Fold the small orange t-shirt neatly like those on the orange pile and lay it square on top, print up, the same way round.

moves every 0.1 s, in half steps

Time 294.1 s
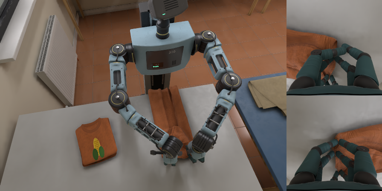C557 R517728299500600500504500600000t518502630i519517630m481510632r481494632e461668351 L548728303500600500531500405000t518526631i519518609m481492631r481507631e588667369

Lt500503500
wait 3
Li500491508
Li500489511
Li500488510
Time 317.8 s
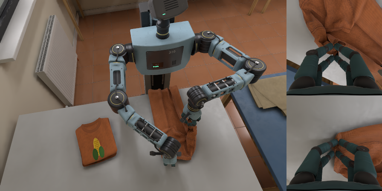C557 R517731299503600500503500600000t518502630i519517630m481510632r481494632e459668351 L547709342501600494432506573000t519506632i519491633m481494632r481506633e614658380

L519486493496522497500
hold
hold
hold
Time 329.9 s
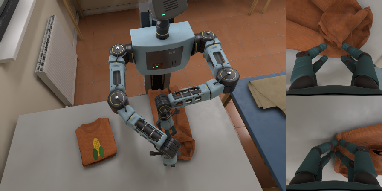C557 R517731299503600500503500600000t519502630i519517630m481510632r481494632e459668351 L517718330511596475553473420035t519526631i519474631m481474631r481526631e583657368

L537466497505488509500
L555466498507486511500
L568468493507486511500
L576472492507486511500
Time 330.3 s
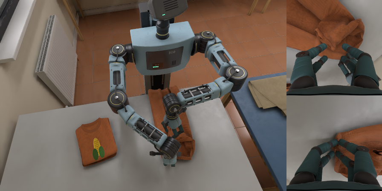C557 R517731299503600500503500600000t519502630i519517630m481510632r481494632e459668351 L525713330507598479561479423035t519526631i519474631m481474631r481526631e591656369

L578476491507486511500
L574482492507484511500e563498523
L568486489507480509500e552494521
L564490487507478507500
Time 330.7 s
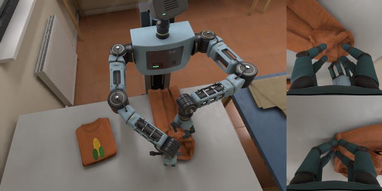C557 R517731299503600500503500600000t518502630i519517630m481510632r481494632e459668351 L537710328502598483569486429035t519526631i519474631m481474631r481526631e602656373

L561494482507476505500
L561494480508474503500
L562494478508474503500
L560496478506474503500
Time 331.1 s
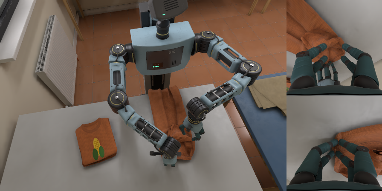C557 R517731299503600500503500600000t519502630i519517630m481510632r481494632e459668351 L547710324502599487578490438035t519526631i519474631m481474631r481526631e607656376

L558496478506474503500
L553496479506474503500
L547496480508474503500
L541498483508472503500
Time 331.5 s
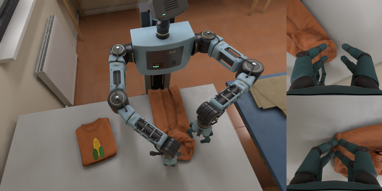C557 R517731299503600500503500600000t519502630i519517630m481510632r481494632e459668351 L554709321502600491585494448035t519526631i519474631m481474631r481526631e610657378

L532498488508472503500
L521498491506474503500
L513498496504482503500
hold
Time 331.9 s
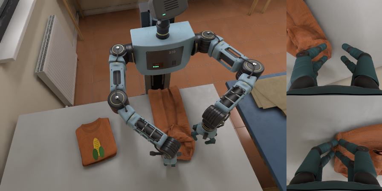C557 R517731299503600500503500600000t518502630i519517630m481510632r481494632e459668351 L558709319501600495592497461035t519526631i519474631m481474631r481526631e611657378

hold
hold
hold
L491504493504492499500t500505500i500495500m500495500r500505500
L482510483508486499500
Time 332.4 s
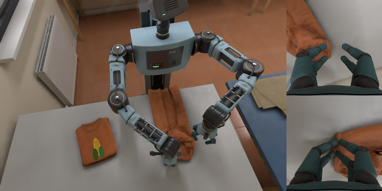C557 R517731299503600500503500600000t518502630i519517630m481510632r481494632e459668351 L559709319501600496593498463037t519527631i519474631m481473631r481527631e610657378

L475516476512480500500
L473520474512478502500
L475522476512476502500
L477522479512476500500m500499500
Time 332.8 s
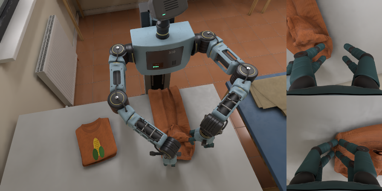C557 R517731299503600500503500600000t519502630i519517630m481510632r481494632e459668351 L555712315501600502596500473044t519531631i519470631m481470631r481530631e602659373

L480522483514476500500
L482524485514476500500
L485526490512476502500
L489526492512478502500
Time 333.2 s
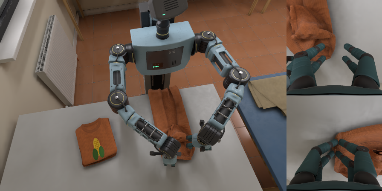C557 R517731299503600500503500600000t519502630i519517630m481510632r481494632e459668351 L552716312499599511599502487045t519531631i519470631m481469631r481530631e594661370

L492528497508484501500
L494534501
L494538503e488512498
L495542505
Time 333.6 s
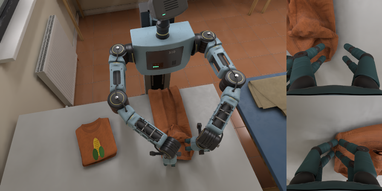C557 R517731299503600500503500600000t518502630i519517630m481510632r481494632e459668351 L551722312498599515600503494045t519531631i519470631m481469631r481530631e591664369

L495542505
L497540506
L497532506
L497524506
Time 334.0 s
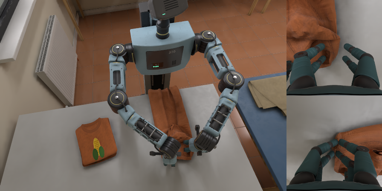C557 R517731299503600500503500600000t519502630i519517630m481510632r481494632e459668351 L550728312498599515600503495045t519531631i519470631m481469631r481530631e591666369

hold
L499506504
hold
hold
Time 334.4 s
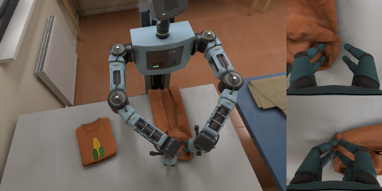C557 R517731299503600500503500600000t519502630i519517630m481510632r481494632e459668351 L550730312498599515600503495045t519531631i519470631m481469631r481530631e591667370

hold
L500500502t500495500i500504500m500505500r500495500
L498502502
Lt500495500i500505500m500505500r500495500
L496502501t500495500i500504500m500505500r500495500
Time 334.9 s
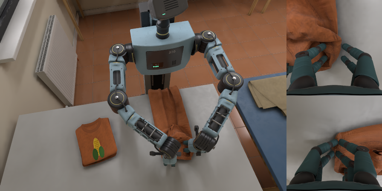C557 R517731299503600500503500600000t518502630i519517630m481510632r481494632e459668351 L549730312498599515600503495036t519526631i519474631m481474631r481526631e590667370

Lt500495500i500504500m500505500r500495500
Lt500495500i500504500m500505500r500495500
L497500504t500495500i500504500m500505500r500495500
L495502503t500495500i500504500m500505500r500495500
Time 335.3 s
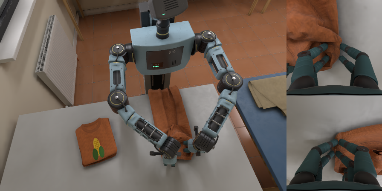C557 R517731299503600500503500600000t519502630i519517630m481510632r481494632e459668351 L549731312498599515600503495025t519520631i519478631m481479631r481520631e590667369

Lt500495500i500504500m500505500r500495500
Lt500495500i500504500m500505500r500495500
Lt500495500i500504500m500505500r500495500
Lt500495500i500499500m500505500r500495500
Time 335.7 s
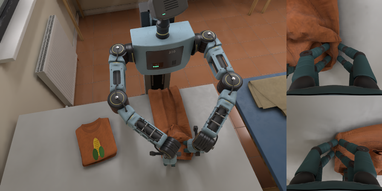C557 R517731299503600500503500600000t519502630i519517630m481510632r481494632e459668351 L549731312498599515600503495015t519513631i519482631m481485631r481515631e590668369

Lt500495500m500505500r500495500
Lt500495500m500505500r500495500
Lt500495500m500505500r500495500
Lt500495500m500505500r500495500
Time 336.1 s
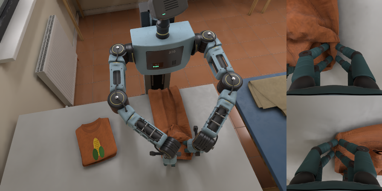C557 R517731299503600500503500600000t518502630i519517630m481510632r481494632e459668351 L549731312498599515600503495011t519507631i519480631m481490631r481509631e590668369

Lt500495500m500505500r500495500
Lt500495500m500506500r500495500
Lt500495500m500507499r500494499
Lm500508499r500492499
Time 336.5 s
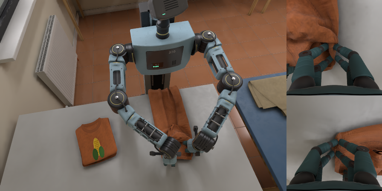C557 R517731299503600500503500600000t519502630i519517630m481510632r481494632e459668351 L549731312498599515600503495005t519502631i519480631m481492633r481508633e590668369

Lt500496498i500507498m500511495r500489495
Lt500486491i500524490m500527484r500473484
Lt500478484i500536480m500540470r500461470
Lt500476482i500538476m500543465r500457465
Lt500476483
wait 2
L504492503498494498500
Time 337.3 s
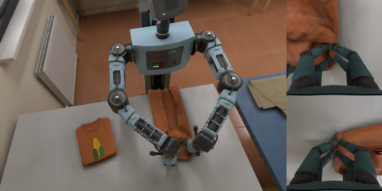C557 R517731299503600500503500600000t519502630i519517630m481510632r481494632e459668351 L549731312498599515600503495000t518499630i519483630m481492633r481508633e590668369

L506488503494488497500
L510484503492484497500
L510484501492482497500
L510486501492482497500
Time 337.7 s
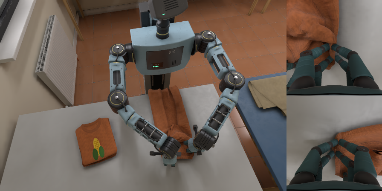C557 R517731299503600500503500600000t519502630i519517630m481510632r481494632e459668351 L550729312499599511600501502000t518499630i519483630m481492633r481508633e592666370

L510490501492480497500
L508494501492476497500
L508496501492472497500
L510498499494468497500
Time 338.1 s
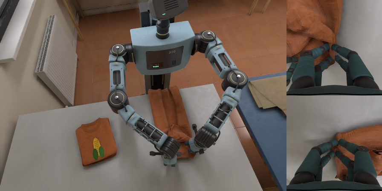C557 R517731299503600500503500600000t519502630i519517630m481510632r481494632e459668351 L551728312499600507599500514000t518499630i519483630m481492633r481508633e595666371

L510500499494466497500
L510500499494466497500
L508500499492464497500e510494503
L506500499492464499500
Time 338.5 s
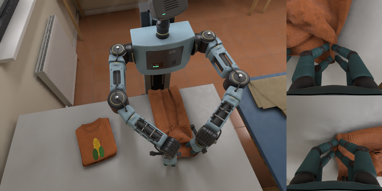C557 R517731299503600500503500600000t519502630i519517630m481510632r481494632e459668351 L553728311500600504595499533000t518499630i519483630m481492633r481508633e597666372

L504500499492466499500
L505500497494468499500
L503502496496470497500
L501506496498470498500
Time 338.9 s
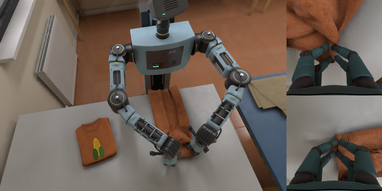C557 R517731299503600500503500600000t519502630i519517630m481510632r481494632e459668351 L553729310500600500587500549000t518499630i519483630m481492633r481507633e599665372

L498508498500470500500
L496508497500470500500
L496508497500472500500
L498508498500472500500
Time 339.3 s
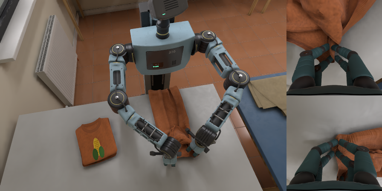C557 R517731299503600500503500600000t519502630i519517630m481510632r481494632e459668351 L553730310500600500579500561000t518499630i519483630m481492633r481507633e597666372

L498506500500472500500
hold
hold
hold
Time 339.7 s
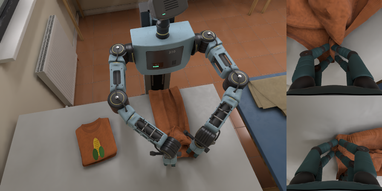C557 R517731299503600500503500600000t519502630i519517630m481510632r481494632e459668351 L552731309500600500570500571000t518499630i519483630m481492633r481507633e597667371

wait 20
Lr500458466
hold
hold
hold
hold
hold
hold
hold
hold
hold
hold
L502500502t501477483i500537477
Lt501484488i500531483m500535475r500466475
L501502504t501502498i500516495m500513491r500488491
L501502506t501516501i500502500m500494497r500506497
Lt501517502i500498502m500491499r500510499
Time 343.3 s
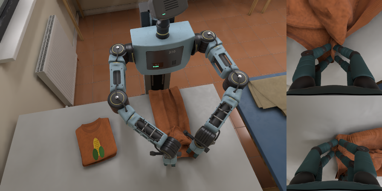C557 R517731299503600500503500600000t519502630i519517630m481510632r481494632e459668351 L552731310500600500570500571001t518505629i519488629m481490631r481507631e597667371

L499502506t500516502i500494502m500491499r500512500
Lt500507501i500496502m500492500r500508501
Lt500501500m500495499r500503500
Lm500499500
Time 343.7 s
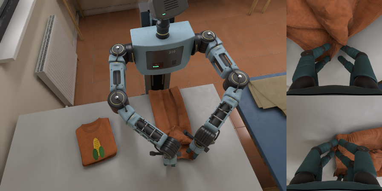C557 R517731299503600500503500600000t519502630i519517630m481510632r481494632e459668351 L552732310500600500570500572019t519519631i519483631m481481631r481518631e597667372

L500498502t500497499i500504498m500504499r500496499
Lt500494498i500510497m500510498r500491498
Lt500493497i500513495m500513496r500488496
Lt500495498i500509497m500510497r500492497
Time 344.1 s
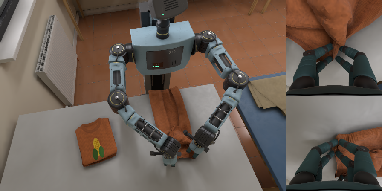C557 R517731299503600500503500600000t519502630i519517630m481510632r481494632e459668351 L552731310500600500570500571003t519512629i519492628m481489629r481509628e597667372

L500488502t500499500i500502499m500504499r500498499
L500474502t500504502i500494502m500496502r500506502
L500464502t500506502i500489503m500491503r500510503
L499460504t500506502i500489503m500491503r500510503
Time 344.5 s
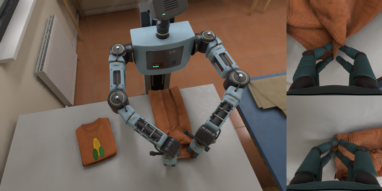C557 R517731299503600500503500600000t519502630i519517630m481510632r481494632e459668351 L552728310500600500570500571013t519516631i519487630m481486630r481514630e597666372

L501462504t500504501e500478498
L502464502
L502468502
L500472502m500499500
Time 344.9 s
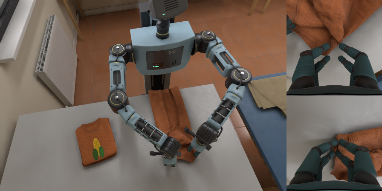C557 R517731299503600500503500600000t519502630i519517630m481510632r481494632e459668351 L552722310500600500570500571021t519519631i519481631m481481632r481519631e598663372

L500476502500510500500
L502478502500522500500
L502480502500534500500
L504482503500540500500
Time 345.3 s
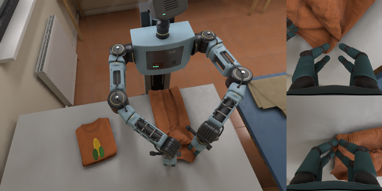C557 R517731299503600500503500600000t519502630i519517630m481510632r481494632e459668351 L552719310500600500576500565021t519519631i519481631m481481632r481519631e598661372

L504484501500542500500
L504486499500542500500
L504486499500542500500
L502486498500544500500
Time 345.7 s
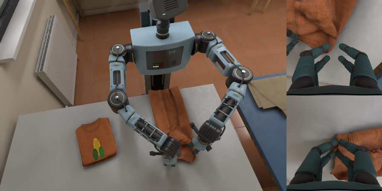C557 R517731299503600500503500600000t519502630i519517630m481510632r481494632e459668351 L553717310500600500591500542021t519519631i519481631m481481632r481519631e599660372

L504488501500544500500
L504490501500544498500
L504490499500542498500
L502492498500542500500e494492497
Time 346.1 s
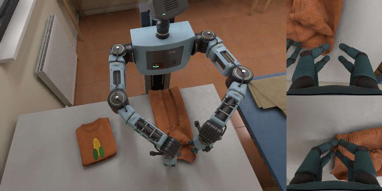C557 R517731299503600500503500600000t519502630i519517630m481510632r481494632e459668351 L554715309500600500598500519021t519519631i519481631m481481632r481519631e598660372

L502494498500542500500
L502496500500542500500
L500498500500542500500
L500498500498542500500
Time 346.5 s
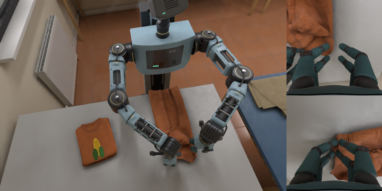C557 R517731299503600500503500600000t519502630i519517630m481510632r481494632e460668351 L554715309500600500600500496021t519519631i519481631m481481632r481519631e598659372

L498498500498544500500
L498498500500544500500
L498498498500542500500
L498500498500542500500
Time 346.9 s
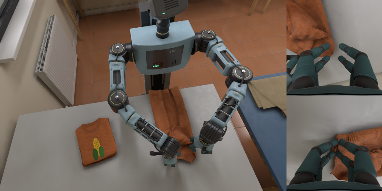C557 R517731299503600500503500600000t519502630i519517630m481510632r481494632e460668351 L554715308500600500597500475021t519519631i519481631m481481632r481519631e598659371

L498500498500542500500
L498500500500542500500
L498500500500542500500
L496500499500542500500
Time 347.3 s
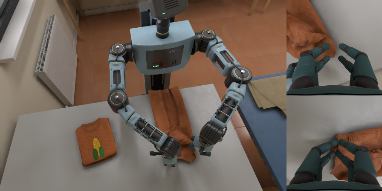C557 R517731299503600500503500600000t519502630i519517630m481510632r481494632e460668351 L554715307500600500587500450021t519519631i519481631m481481632r481519631e597660371

L496500499500542500500
L496500499500542500500
L498500500500542500500e492496497
L498500500500542500500
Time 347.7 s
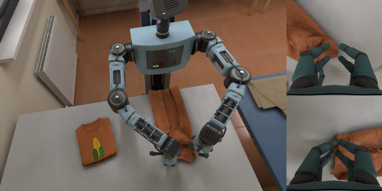C557 R517731299503600500503500600000t519502630i519517630m481510632r481494632e459668351 L553715307500600501573500431021t519519631i519481631m481481632r481519631e596660371

L498498500498542500500
L496498499498542500500
L496500499500542500500
L498500500500542500500
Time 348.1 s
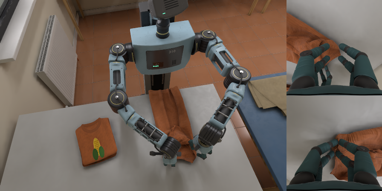C557 R517731299503600500503500600000t519502630i519517630m481510632r481494632e459668351 L553715307500600500557500418021t519519631i519481631m481481632r481519631e595660371

L498500502500542500500
L500498502500542500500
L500498502500532500500
hold
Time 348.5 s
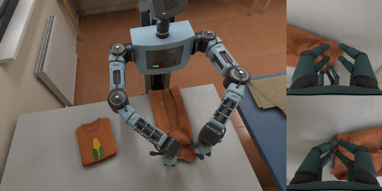C557 R517731299503600500503500600000t519502630i519517630m481510632r481494632e459668351 L553715306500600500536500407021t519519631i519481631m481481632r481519631e595660371

hold
hold
hold
Re502510500 L498502500500486500500t500503500i500497500m500497500r500503500
L495504495502472502500t500509500i500491500m500491500r500509500
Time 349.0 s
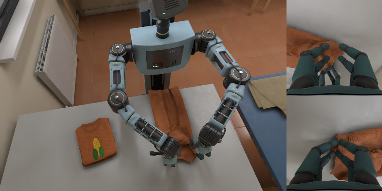C557 R517731299503600500503500600000t519502630i519517630m481510632r481494632e459668351 L553715306500600500535500406021t519519631i519481631m481481632r481519631e595660370

L493508491502462502500r500509500
L493508489502458502500
L493512491502456502500
L495512491502456502500
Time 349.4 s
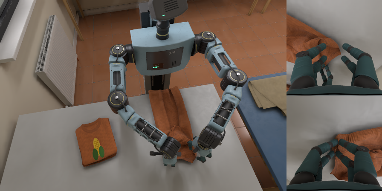C557 R517731299503600500503500600000t519502630i519517630m481510632r481494632e459669351 L552717304499600501555502417039t519528631i519473631m481472632r481528631e592662370

L495514493502454502500
L495516493502454502500
L493516493502454502500
L495518493502458502500
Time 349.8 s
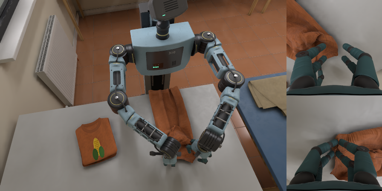C557 R517731299503600500503500600000t519502630i519517630m481510632r481494632e459669351 L551720303497600502574504433039t519528631i519472631m481472632r481528631e590664369

L493520495502470500500
L493524495
L495528495
L495530495500498500500
